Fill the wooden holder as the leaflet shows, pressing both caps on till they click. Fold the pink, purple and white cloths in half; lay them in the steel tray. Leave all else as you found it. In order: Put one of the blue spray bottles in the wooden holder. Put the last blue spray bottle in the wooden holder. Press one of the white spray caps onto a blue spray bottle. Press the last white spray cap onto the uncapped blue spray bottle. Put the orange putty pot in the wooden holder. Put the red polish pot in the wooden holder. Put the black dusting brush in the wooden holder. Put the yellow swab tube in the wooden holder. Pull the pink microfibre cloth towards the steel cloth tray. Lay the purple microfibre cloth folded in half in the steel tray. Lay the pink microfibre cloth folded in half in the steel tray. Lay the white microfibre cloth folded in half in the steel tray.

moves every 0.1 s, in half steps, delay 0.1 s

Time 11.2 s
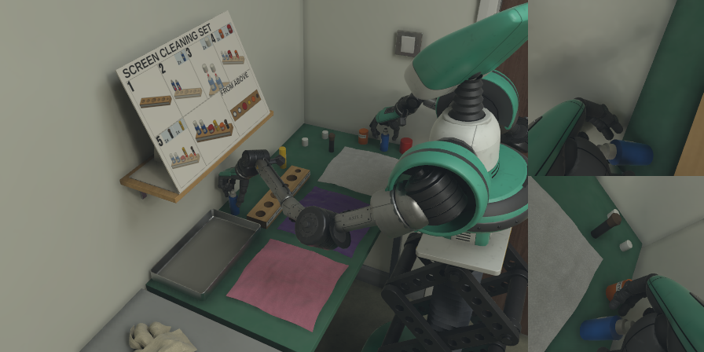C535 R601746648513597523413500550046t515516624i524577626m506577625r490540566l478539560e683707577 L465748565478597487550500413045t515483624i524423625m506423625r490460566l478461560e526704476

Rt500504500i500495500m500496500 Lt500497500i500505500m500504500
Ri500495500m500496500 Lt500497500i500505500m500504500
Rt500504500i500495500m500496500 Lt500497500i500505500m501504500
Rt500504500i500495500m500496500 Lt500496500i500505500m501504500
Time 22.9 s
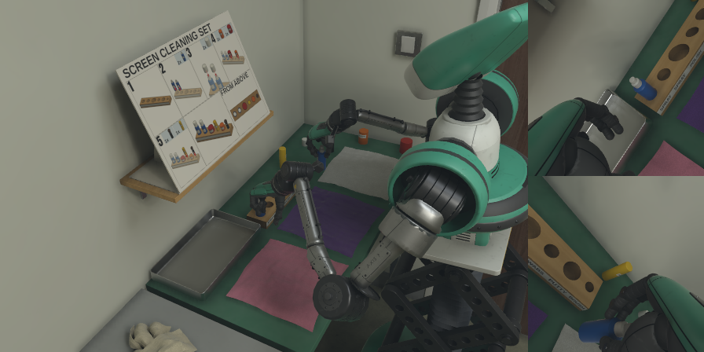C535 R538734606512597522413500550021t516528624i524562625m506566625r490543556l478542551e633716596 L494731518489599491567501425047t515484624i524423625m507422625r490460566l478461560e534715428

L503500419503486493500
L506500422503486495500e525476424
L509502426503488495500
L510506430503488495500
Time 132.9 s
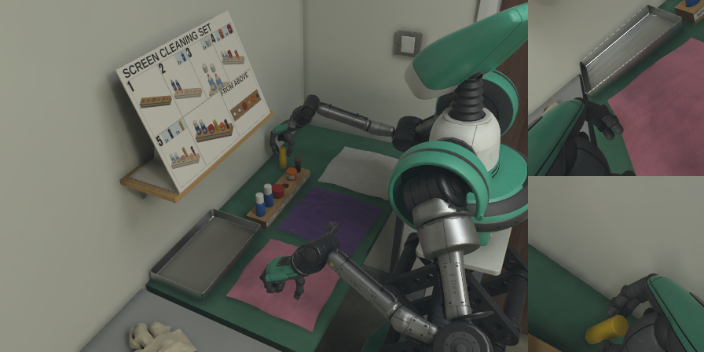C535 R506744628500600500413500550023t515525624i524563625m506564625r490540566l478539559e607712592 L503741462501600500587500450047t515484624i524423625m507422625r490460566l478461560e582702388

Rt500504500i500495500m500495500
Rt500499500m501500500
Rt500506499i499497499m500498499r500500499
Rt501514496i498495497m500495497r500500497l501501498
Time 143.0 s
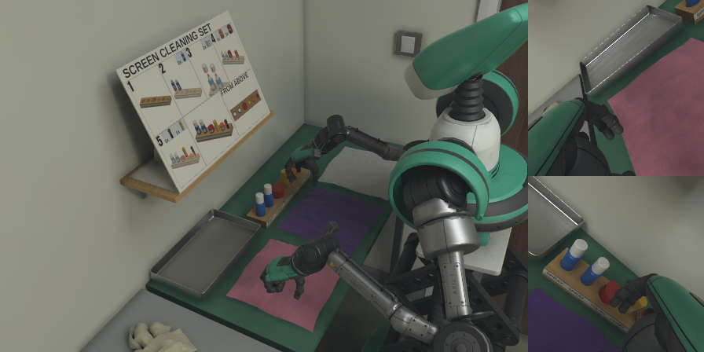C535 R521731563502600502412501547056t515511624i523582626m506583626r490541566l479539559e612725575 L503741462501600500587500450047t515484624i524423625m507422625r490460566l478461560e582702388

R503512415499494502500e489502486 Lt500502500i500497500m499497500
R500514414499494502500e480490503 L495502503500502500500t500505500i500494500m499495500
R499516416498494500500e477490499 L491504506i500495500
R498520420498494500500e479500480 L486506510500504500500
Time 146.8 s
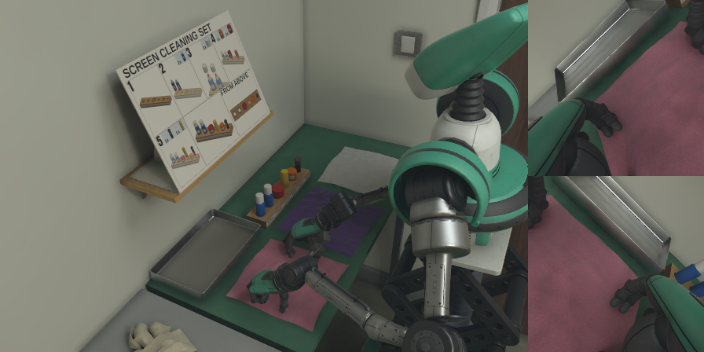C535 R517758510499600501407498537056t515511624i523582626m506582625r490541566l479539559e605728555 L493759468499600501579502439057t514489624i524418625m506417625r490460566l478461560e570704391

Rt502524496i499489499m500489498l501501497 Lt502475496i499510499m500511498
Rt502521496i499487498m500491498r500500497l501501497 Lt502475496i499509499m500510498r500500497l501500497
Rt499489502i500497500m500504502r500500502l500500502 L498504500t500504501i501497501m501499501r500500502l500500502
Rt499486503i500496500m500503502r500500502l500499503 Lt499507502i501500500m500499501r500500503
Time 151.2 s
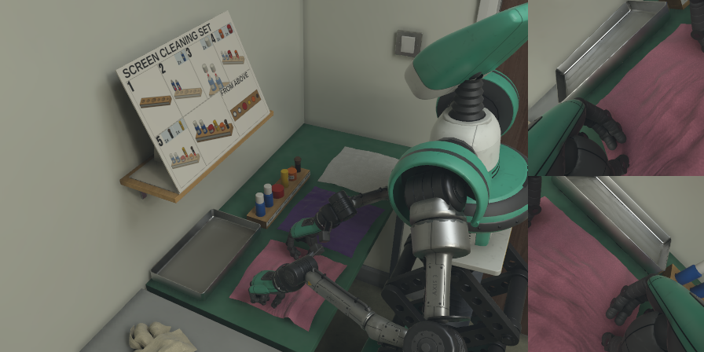C535 R516758510498600501407498537017t515532624i523564625m506563625r490539565l479539559e605728555 L493759469498600502579503439015t515466623i524435625m506437625r491460566l479461559e570705391

R500498500i500499500r500501501 L500500500t500506502i501496501m500499501
R502492500m500499500 L502496500498500499500t500505502i500498501
R504486499 L504490499t500500501i499502500m500501500
R504486501t500501500 L504488499t501488497i498509498m500506498r500500498l500500498
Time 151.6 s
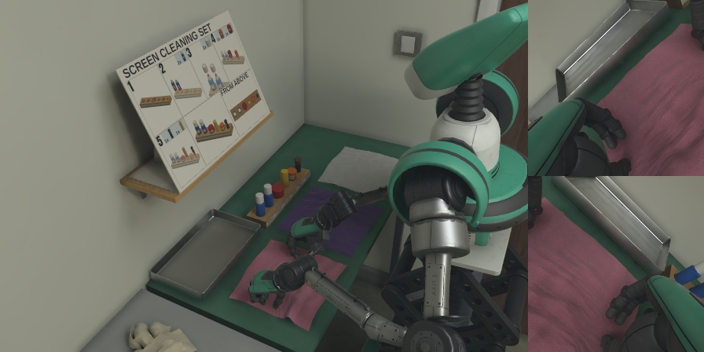C535 R517756510498600501407498537018t515530624i523563625m506563625r490540566l479539560e605728555 L493758469498600501579502439022t515471625i524432626m506436626r490460566l479461559e570704391

R502488501t500495500i500505500m500505500 L504488499
Rt500490500i500511500m500511500 Lt500504501i500493501m500491501
Rt500485500i500516500m500516500 Lt499534504i501470503m500468503r500500501l500500501
Rt500483500i500517500m500518500 Lt499547501i501460500m500460501
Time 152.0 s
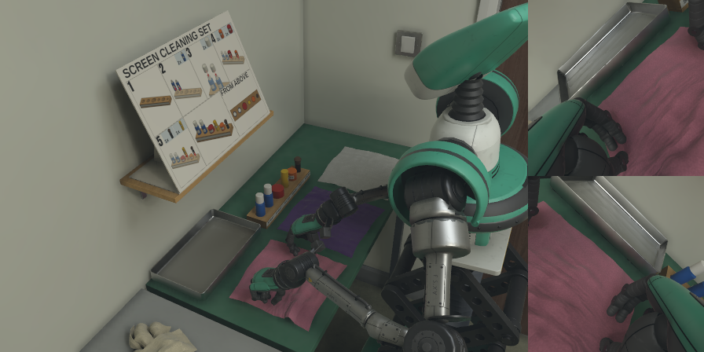C535 R517755510498600501407498537031t515524624i523570625m507570625r490540566l479539560e604728555 L494757469498600501579502439016t516465624i523434626m506435625r491460564l479461558e570704390

Rt500482500i500517500m500518500 Lt500537498i500470498m500469499
Rt500481500i500518500m500518500 Lt500520497l500500501
Rt500481500i500518500m500518500
Rt500486500i500510501m500513500
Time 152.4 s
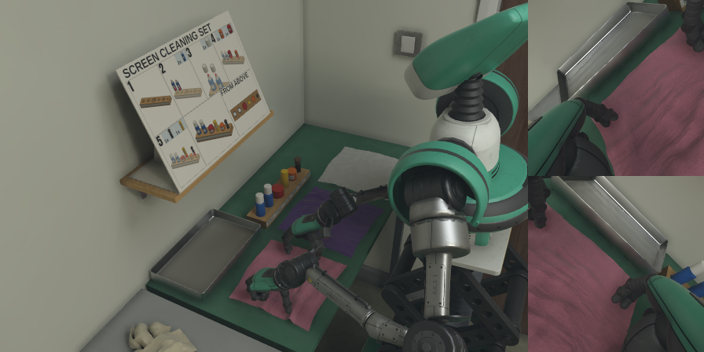C535 R517755510498600501407498537076t515502624i524593625m507593625r490540566l479539560e604728555 L494757469498600501579502439096t515508624i524397625m506398626r491460566l478461559e570704390

Ri500506500
Ri500502500
hold
hold
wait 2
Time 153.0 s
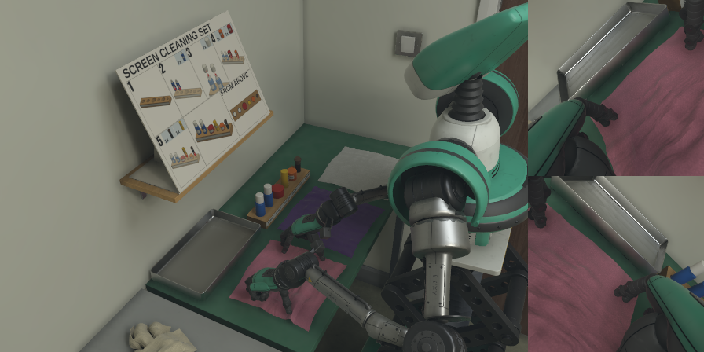C535 R517755510498600501407498537096t515491624i524602625m507603625r490540566l479539560e604728555 L494757469498600501579502439096t515509624i524397625m506398625r491460566l478461559e570704390

R502502500 L500502500
R502506500 L500508500
R500512500 L500512500
R500516500 L500514500
R500516500 L500514500
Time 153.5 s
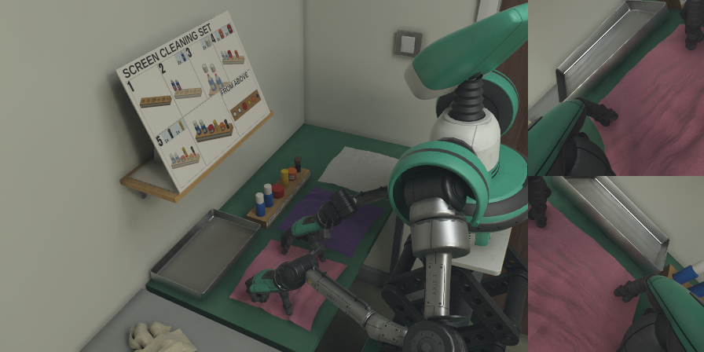C535 R517757510498600501407498537096t515491624i524602625m507603625r490540566l479539560e605729555 L493758468499600501579502439096t515509624i524397625m506398625r491460566l478461559e570704390

R500512500 L500512500
R500508502 L502512500m500499500
R500510502 L500510500
L500508498t501499500m500498500
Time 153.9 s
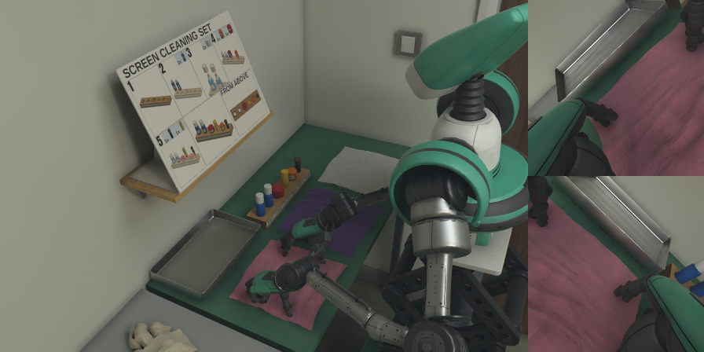C535 R517758510497600501407497537096t515491624i524602625m507603625r490540566l479539560e606729555 L493759469498600501579502439096t514510624i524397625m506398625r491460566l478461559e570705391

hold
Rm499500501
Lt501498501
hold
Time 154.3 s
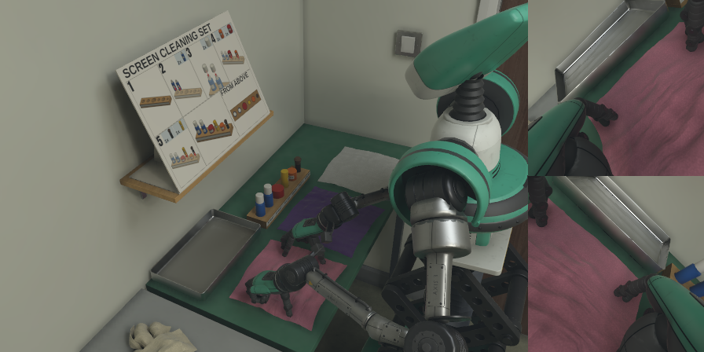C535 R517758510497600501407497537096t515491624i524602625m506603625r490540566l479539560e606729555 L494759468498600501579502439096t515510623i524397625m506398625r491460566l478461559e570705391

R499508502 L500506500
hold
L500508500
R500508502
Lm500498501
Rm500501501
hold
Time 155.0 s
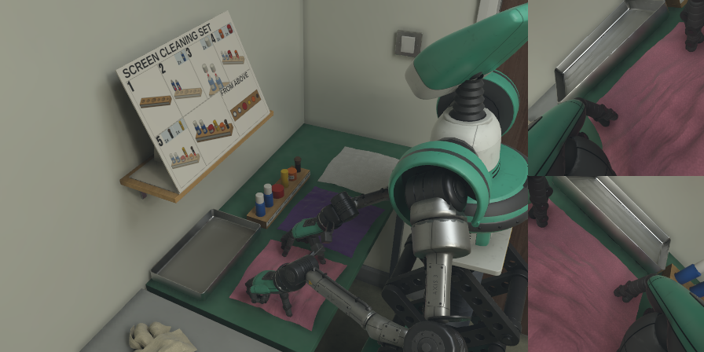C535 R517758510497600501407497537096t515491624i524602625m506603625r490540566l479539560e606729555 L494759469498600501579502439096t515509624i524397625m506398625r491460566l478461559e570705391

Lm501497500
Rt500504501i500498500m500497500 Lt501496501i500503500m500502500
Ri500497500m500496500 Lt500494502i500502501m500501500
Ri500498500 Lt500485503i500506501m500507500r500500498l501500498
Lt501475503i499509502m500511500r500500497
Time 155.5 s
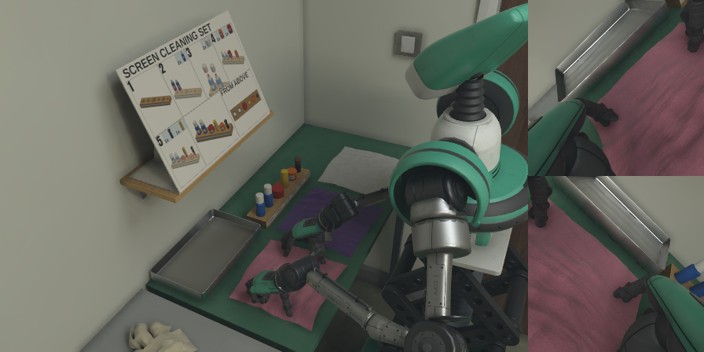C535 R517758510497600501407497537094t515491624i524598627m507602625r490540566l479539560e606729555 L494759469498600501579502439095t515509624i524399626m506398625r491460566l478461559e570705391

Ri500501499 Lt501475503i499510502m500512500l501500497
Ri500501499 Lt501476503r500500497
Rt500506501i500503499 Lt501479501i500506500m500505500r500500497l500500498
Rt500515503i500499501m500492501r500500498l500500498 Lt501485500i500504500l500500498
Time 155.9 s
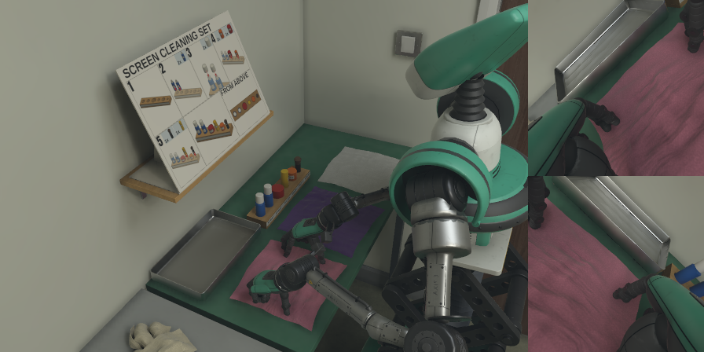C535 R517758510497600501407497537093t515492624i524598627m507602625r490540566l479539560e606729555 L494759468499600501579501439077t514500626i523406627m506409625r491460563l479461557e570705391

Rt500524503i500494501m500488500r500500497l501500497 Lt501491500i500501499m500499500r499500497l500499498
Rt501524502m500487500 Lt501494500i500499499m500497500l500499498
Rt501522501i499493501r500500497l501501497 Lt502490500i500501499m501500500r500499497l500499498
Rt501520500i499493501m500494500r500500497 Lt502483500i500506500m500504500r500499498l500499498
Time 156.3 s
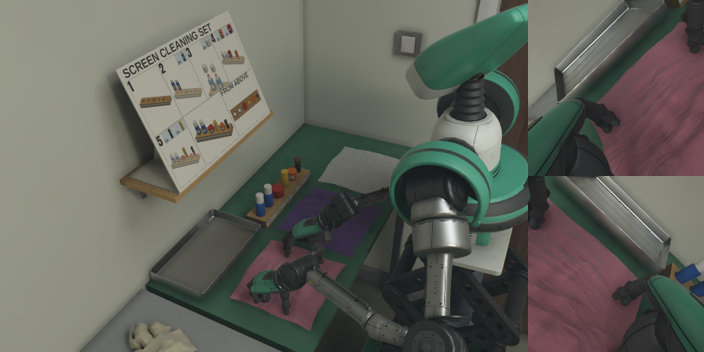C535 R518758510498600500407498537079t514500626i524596627m507593625r490540563l479539557e606729555 L494759468499600500579501439074t514498625i523408627m506410625r490460559l479460554e570705391

Rt501519499i500493500m500495500l500500498 Lt502479499i500508500m500506500l500499498
Rt501518499i500493500r500500497l500500498 Lt502477499i500507500m500507500r500499499
Rt502517499i500493500m500496500l500500498 Lt502478498i500507499m500507499
Rt502517498i500493499m500496499r500501497l500501498 Lt502478498i500508500m500507499r500499499
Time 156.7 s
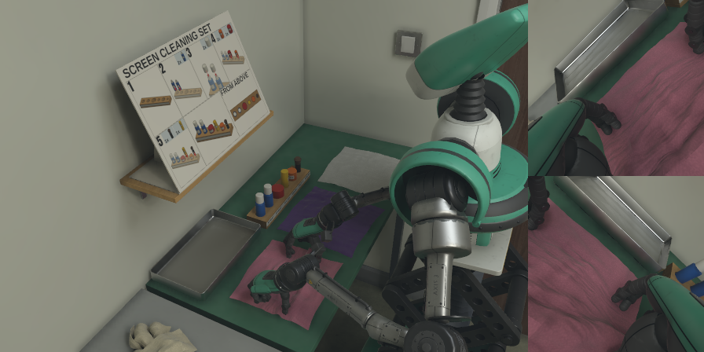C535 R518758510499600500407499537064t514509626i523590627m506586625r490540560l479540554e605729555 L494759468499600500579501439062t514492625i523415626m506415625r490459557l478458552e570704391

Rt502518498i500493499m500495499l500501498 Lt502477497i500509499m500508499r499499499
Rt502518497i500493499m500495499 Lt503477497i500510499m500509499l500500499
Rt502520496i499490499m500492499r499501499 Lt502481496i500511498m500509499r500499499
Rt502521496i499488499m500490499l500501499 Lt502487498i500509499m500507500
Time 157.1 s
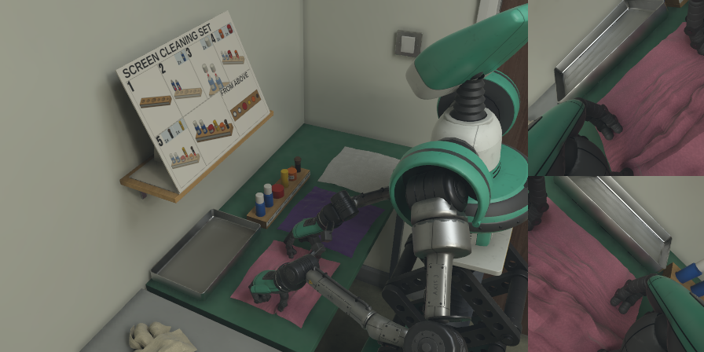C535 R518758510499600500407499537049t515518624i524584626m506580624r491541557l479541552e605729555 L494759468499600501579501439037t515476623i523424625m506425624r490458556l478458551e570705391

Rt501515497i499487499m500490499r499501499 Lt500496499
Rt500504500r500501499 Lt500503501i500504500
Rt499498501i500491499m500497500 Lt499505502
Rt499495502m500499501r500501499 Lt500505502m500500501r500500501l501500501
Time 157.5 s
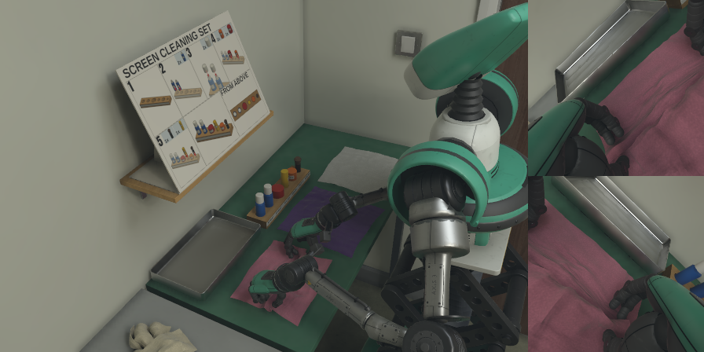C535 R516758510497600501407497537024t517535622i524579626m506569623r490542556l478542551e605729555 L493759469498600502579503439024t516468622i524428625m506430624r490457556l478458551e570705391

Rt499494501r500501500 Lr500501503l501501502
Rt499496501m500500501r500500501l501499501 Li500503500r500501504l501501503
Rt499496501i499493500r500499502l501499502 Ll501501503
Rt499496501i499494500r500499503l501499503 Lt499505501r500501503l500501503
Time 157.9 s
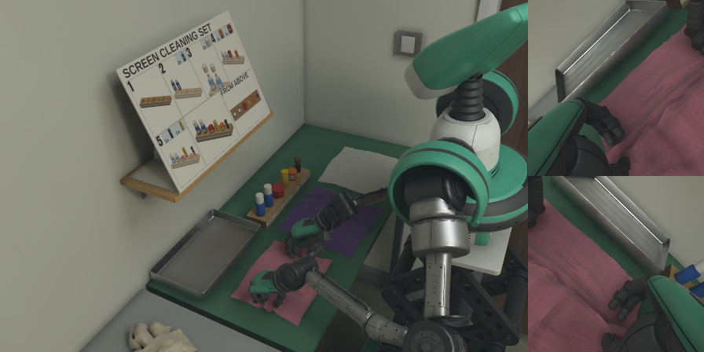C535 R516758511497600501407497537027t516531623i524578625m506569624r490542557l478541552e606729555 L493759469498600501579503439024t516468623i524429625m506430625r490458559l479459553e570705391

Rr500499504l500499503 Lr500501503l500501503
R502510500t500503500i499490499m500497500 L501508498t500498500i499505500m500503500
Rt501511497i499487498m500494498r500500501 L500508498t501491498i499509499m500507498r499500499l500499500
R500510502t502516495i499484497m499492497r500501498l500501498 L500508498t501485496i499511498m500509497r500500497l501499498
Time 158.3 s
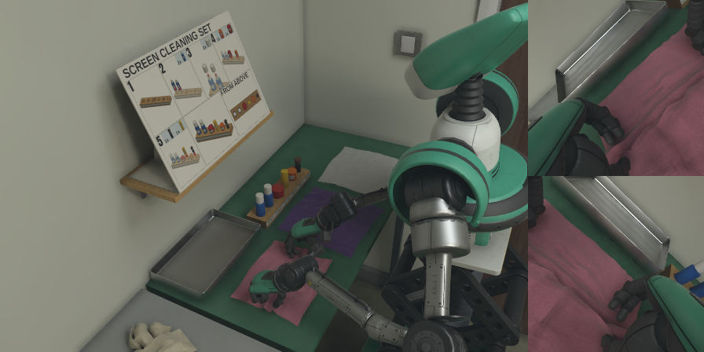C535 R516758511497600501407497537028t515530623i524578626m506568624r490541560l478540555e605729555 L493759469498600502579503439024t516469623i524429625m506431625r490459562l478461556e570705391

R499510502t502515495i499485497m499493497l501501498 L498508499t501486495i499512497m500509497
R499510502m500495499r500501497l501501498 L498508499t501490497i499512498r500499497l501499498
R500508502t500504499i498489498r500501497l500501498 L498508500i499509498m500504500l500500498
R502508501i498490498m500497500 Lt500496499i499508498m500503500r500499498l500500498
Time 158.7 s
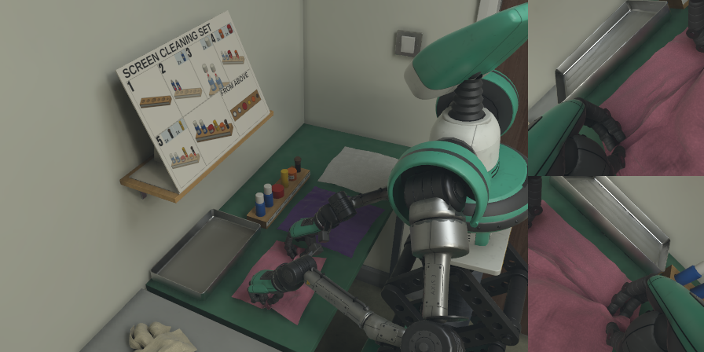C535 R515758511497600501407497537004t517545619i524568624m506560622r490542558l479541553e605729555 L492759470498600502579503439001t517455619i523438624m506441622r490459559l479459554e569705391

R500508502t500504500i499491499m500496500 L500506498t500495498i499508498m500505499r500499498l500500498
R499508504t500504499 L498506499t500494498
R499508504t500506498i499492498m500495499 L496506499i499508498l500499499
R499508504t500507498i499492498m500494499 L496506501t501493498i499508498m499505499r499499499
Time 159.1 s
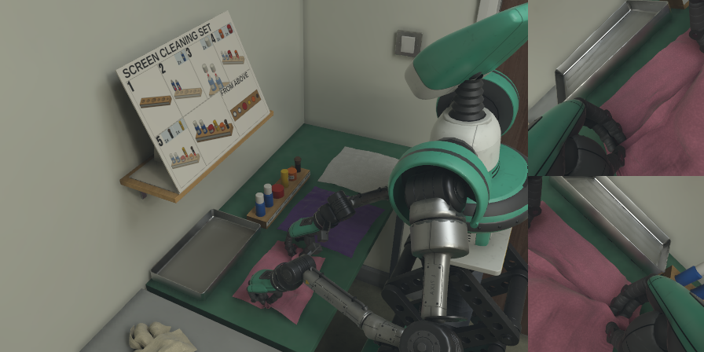C535 R515758511497600500407497537001t517545620i524563624m506559623r490543556l478542551e605728555 L492759470498600502579503439000t516455620i523440624m506442623r490458556l478459551e568705392

R497510505 L496508501
Rt500508497i499492498 Lt501492497i499508498m499505498
Rt500509497i499493498m499494498 L498508499t501491497m500505498
Rt500510496
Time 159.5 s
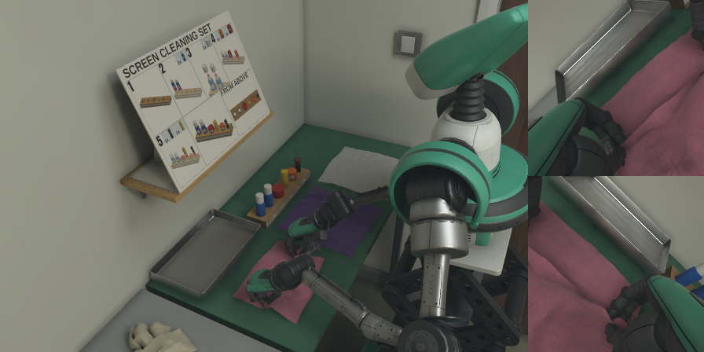C535 R514758512497600500407497537000t517544621i523560624m506557623r490543556l478542551e604728555 L491759470498600502579503439000t517455621i524441624m506444623r490457556l478458551e568706392

Lm500505498
Rm500494498 Lt500490496i498508498
Lm500505498
hold
Li499509497m500506498
Lt501489496
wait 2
R500506502 L500504498
R500502502 L500500498m499506497
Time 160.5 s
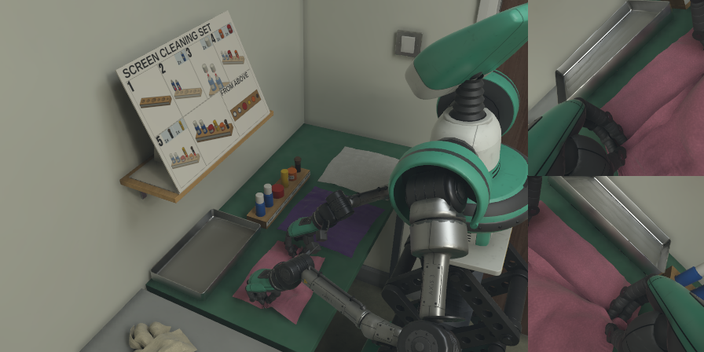C535 R514758512497600500407497537000t517544621i523560624m506557623r490543556l478542551e604728555 L491759470498600502579503439000t517456621i524442625m506444624r490457556l478458551e567706392

R499496502 L500496498i498510497
R500492502 L500492500
R502488500i499493498 L500486500
R500482500t500511496m500493497 L500482500t501488495m500507497
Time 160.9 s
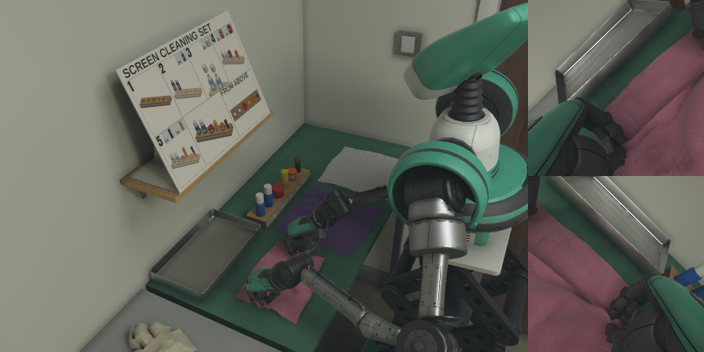C535 R514757512498600501407498537000t517544621i523559624m506557624r490543556l478542551e604728555 L491758470499600501579502439000t516455621i523442625m505444624r490457556l478458551e567705392

R500478500 L500480498
R500476502i499493498 L500478500
R500474502 L500472500
R498470500i499492497m499492497 L500470500i498510496
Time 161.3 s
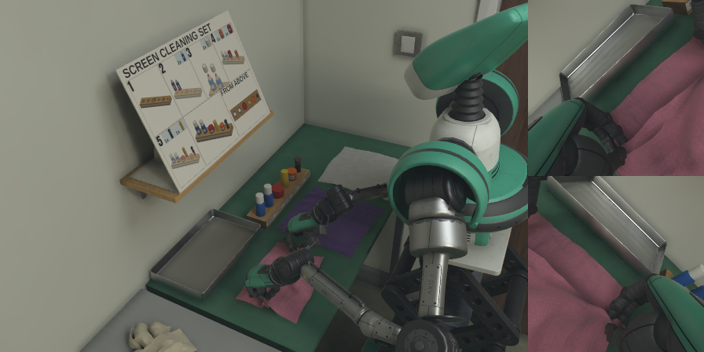C535 R514753512498600501407498537000t517544621i523560625m507557624r490543556l478542551e603728555 L491754470498600501579502439000t516456621i523442625m506445624r490457556l478458551e567704391

R498466500t500512495 L500466498
R500464500e478488513 L500464498
R500464500e473482523 L500464500
R500464502e475482516 L498464500
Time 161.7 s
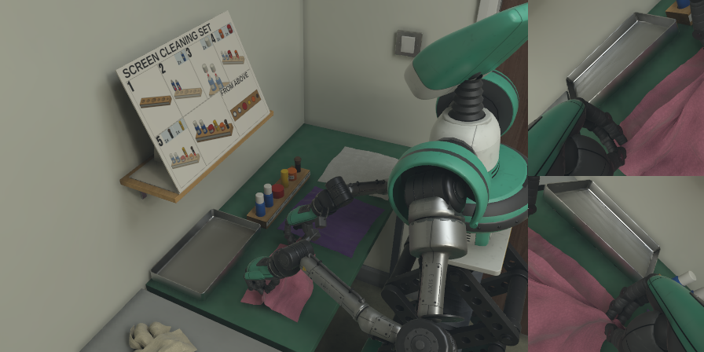C535 R514746512498600501407498537000t517544621i524559624m506557624r490543556l478542551e599725557 L491747470498600501579502439000t516456621i523442625m506445624r490457556l478458551e565702390

R499464502e481486507 L498464500
R498464500e480484509 L500464500
R500464500e475480516 L500466500
R500466500e477482514 L500468500
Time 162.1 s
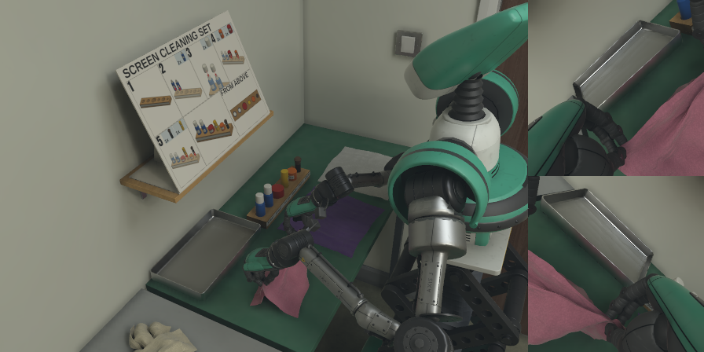C535 R514738512498600501407498537000t517544621i524559624m506557624r490543556l478542551e594722559 L491739470498600501579502439000t516456621i523442625m506445624r490457556l478458551e564700389

R500470500e481486508 L500470500
R500474500e481486508 L500472500
R500474500e482484510 L500476500
R500480500e484486510 L500480500
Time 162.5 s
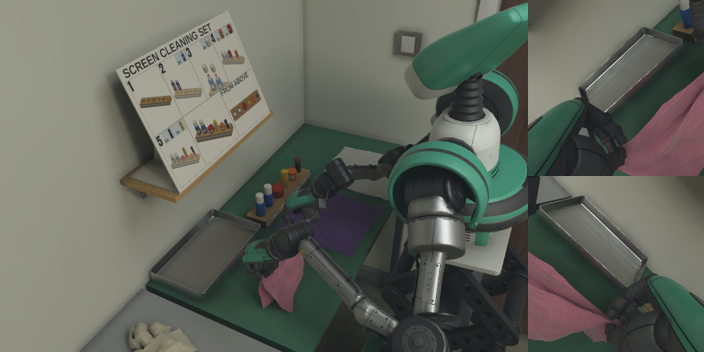C535 R514732512498600501407498538000t517544621i524559624m506557624r490543556l478542551e590719561 L491733470498600501579502439000t516456621i523442625m506445624r490457556l478458551e562700389

R500482500e489488507 L498482500
R500488502 L500486500
R500492500
hold
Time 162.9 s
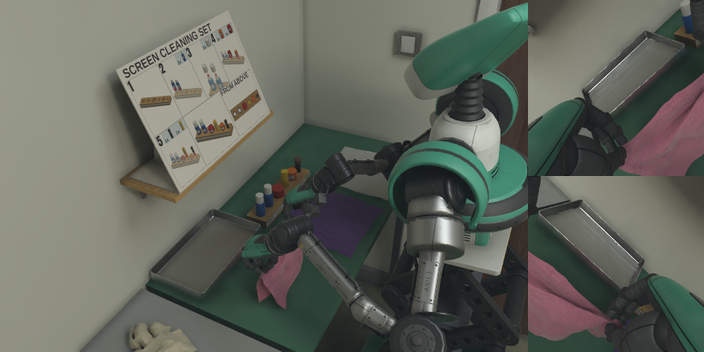C535 R514729512498600501407498537000t517544621i524559624m506557624r490543556l478542551e589717562 L491730470498600501579502439000t516456621i523442625m506445624r490457556l478458551e561699389

hold
hold
hold
hold
